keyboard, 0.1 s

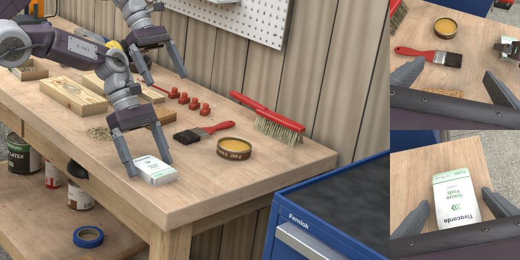R -40 660 1268, 45 77 -46, -72 0 -70, 98. L -24 530 1544, 50 70 -51, -73 2 -69, 110. Camera 1560, 4 40 91, 99 -10 0

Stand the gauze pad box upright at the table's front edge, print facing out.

R> x30
